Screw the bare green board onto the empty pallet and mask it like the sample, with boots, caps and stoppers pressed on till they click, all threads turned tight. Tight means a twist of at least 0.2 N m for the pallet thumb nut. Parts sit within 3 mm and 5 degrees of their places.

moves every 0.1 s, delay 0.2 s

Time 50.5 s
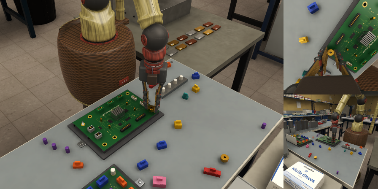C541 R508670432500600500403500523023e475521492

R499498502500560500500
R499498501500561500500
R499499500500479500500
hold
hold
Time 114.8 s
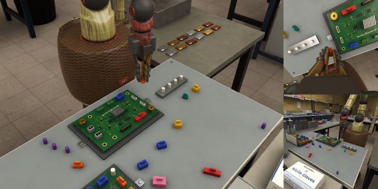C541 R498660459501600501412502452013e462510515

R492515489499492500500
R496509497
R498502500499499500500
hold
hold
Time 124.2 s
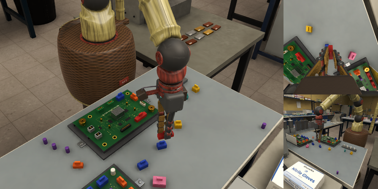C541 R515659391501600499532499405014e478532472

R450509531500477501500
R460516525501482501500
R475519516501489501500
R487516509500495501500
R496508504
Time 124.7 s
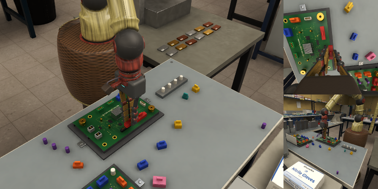C541 R488663407501600500567499426014e465524482

R499502503
R500498502500500500500
hold
hold
R500500501
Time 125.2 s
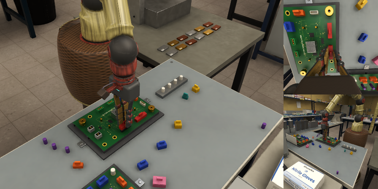C541 R485668409500600500571500429014e464525481

R500501502
R500502503
R500503503
R500504502
R500504502
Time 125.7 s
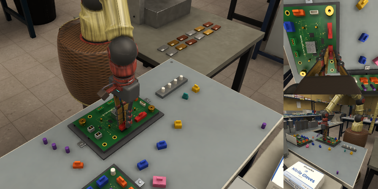C541 R485669409500600500571500429014e464525481

R500504502
R500505502
R500504502
R500504502
R500505502
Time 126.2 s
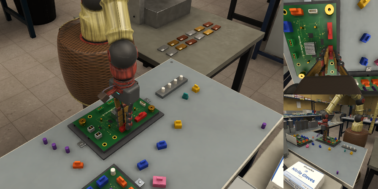C541 R485672409500600500571500429014e465526479

R500507502
R500509502
R500510503
R500511503
hold
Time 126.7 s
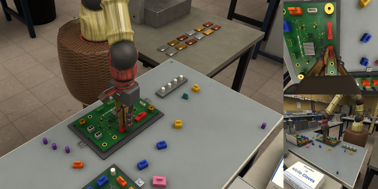C541 R485672409500600500571500429014e465527478

hold
R500505503
R500500503500500500510
R500498503
hold
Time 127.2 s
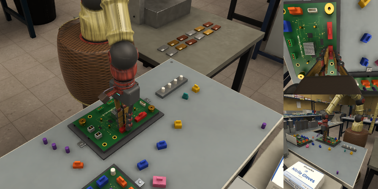C541 R485672409500600500571500429014e465527478

hold
hold
hold
R499497501
R500491500
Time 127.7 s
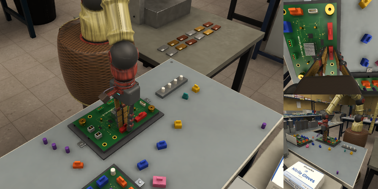C541 R485672410500600500571500429024e465527479

R501483499500500500510
R504473491500502500500
R508469481500504500500
R515472465500507500500
R520481452501510500500
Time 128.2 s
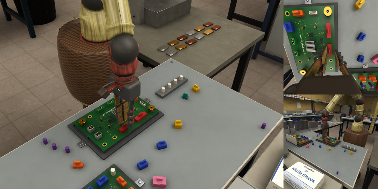C541 R486665407500600499570500428024e464525481

R523493444500513500500
R523503444500514500500
R519513453499511500500
R515518464499508499500
R508519480
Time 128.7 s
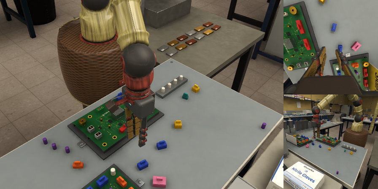C541 R496660382500600501554501416034e469533468

R504515492
R500508499498501500500
R500501501
R500498501499500500500
hold
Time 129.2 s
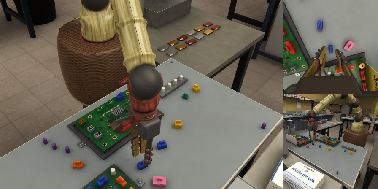C541 R500668374500600500549500413034e473543459

hold
R499503502
R499509502500499500500
R499515503
R500517502500500500473
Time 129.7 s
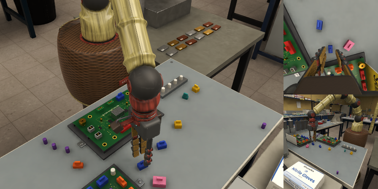C541 R500669374500600500550500413034e473543459

R500516502500500500500
R500511501500500500466
R500504501
hold
hold
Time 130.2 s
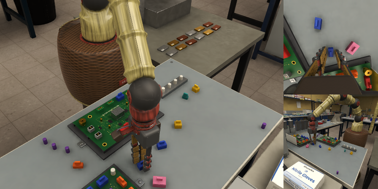C541 R500677374500600501550500414027e473548456

hold
hold
R500499501
hold
R500497502
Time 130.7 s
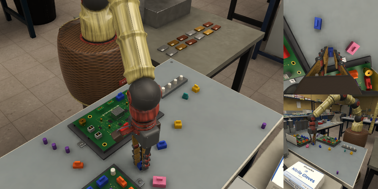C541 R499677374500600500550500414017e474548456

R500492502
R499484502
R497471504
R494461510500499500500
R487460521500497500500
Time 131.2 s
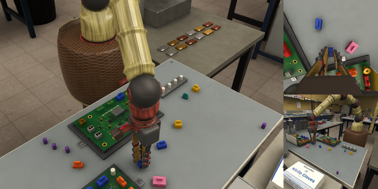C541 R499674374500600500550500414017e473546457

R479467532500496500500
R472479542500495500500
R468489548501494500500
R465497552501493501500
R464498552501493501500
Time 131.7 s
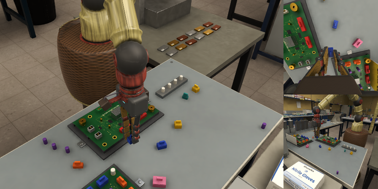C541 R490659388501600499556499417017e467531470

R465498553501493501500
R465499553501493500500
R465501553501493500500
R466503551501494501500
R471508544501495501500
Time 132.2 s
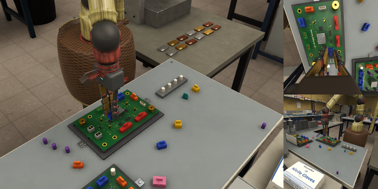C541 R472659413501600499565499424017e458519488

R477513535501495501500
R486515523
R493512512
R497506505
hold
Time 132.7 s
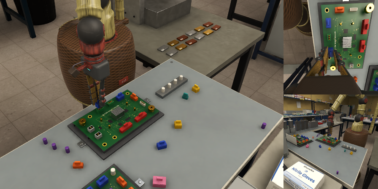C541 R460665431500600500571500429017e452515498

R500498501499500500500
R500498501
hold
R500500501
R500501501
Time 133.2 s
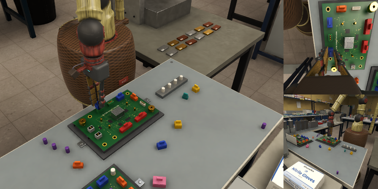C541 R460666431500600500571500429017e452516497

R500503501
R500504501
R500504501
R500504501
R500504502
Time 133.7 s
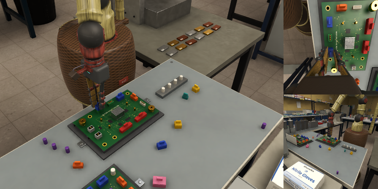C541 R460668431500600500571500429017e452517496

R500506502
R500508502
R500508501
R499504501
R499503501
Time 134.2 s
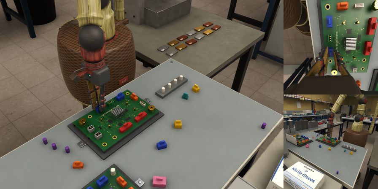C541 R460671431500600500571500429017e452518494

R500505502
R500507502
R500509501
R500511501
R499511501
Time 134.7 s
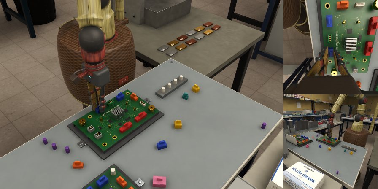C541 R460672431500600500571500429017e453519493

hold
hold
R499505501
R499500501500500500510
R499499501
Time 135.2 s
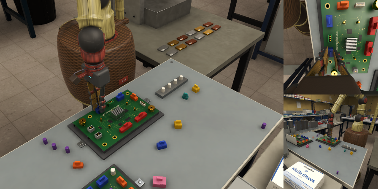C541 R460672431500600500571500429017e453519492

hold
hold
hold
R500498502
R500497502
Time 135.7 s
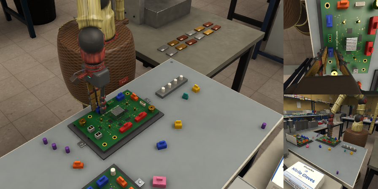C541 R459672431500600500571500429027e452519493

R500491502
R501484501500500500507
R506474497499501500500
R513467493500503500500
R524467484500506500500
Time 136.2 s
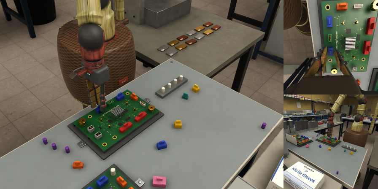C541 R460668431500600500571500429027e452517495

R535474477500508500500
R544486471500510500500
R549494468500512500500
R550498466500513499500
R550499467500513499500
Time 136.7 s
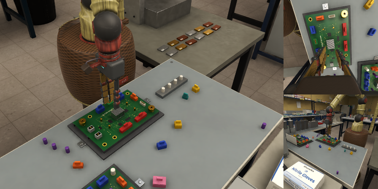C541 R476656421499600500561500421034e457515496

R550498467499513499500
R551499467499513499500
R549504468499513499500
R545511471500512499500
R536519476499509499500
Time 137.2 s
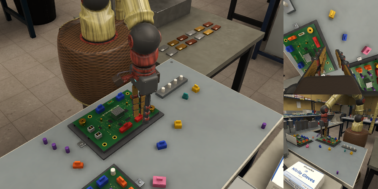C541 R502656403499600500541501409034e469523482

R526523483499506499500
R513522492
R505516498
R500508501
hold
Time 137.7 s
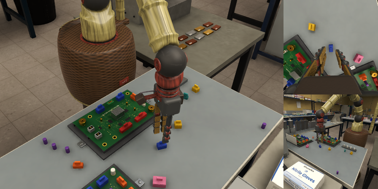C541 R516667393499600501530501405034e480535471

hold
hold
R500504501
R499509501
R499515502500499500500
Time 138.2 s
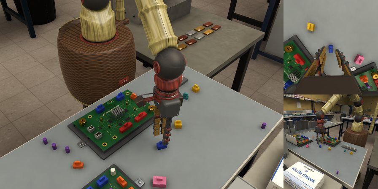C541 R516668393500600500530500405034e480536470

R499517502500499500473
R500516502
R500511501499500500466
R500504501
hold
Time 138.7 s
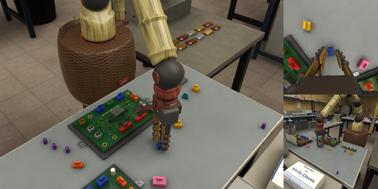C541 R516676393500600500531500405034e481540467

hold
hold
hold
hold
hold
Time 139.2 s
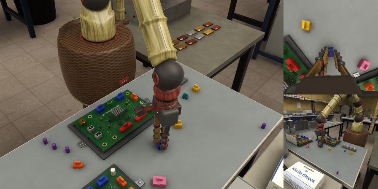C541 R516677393500600500531500405018e481541467

R500497501
R500491501
R499482502
R495468506500499500500
R489460513500497500500
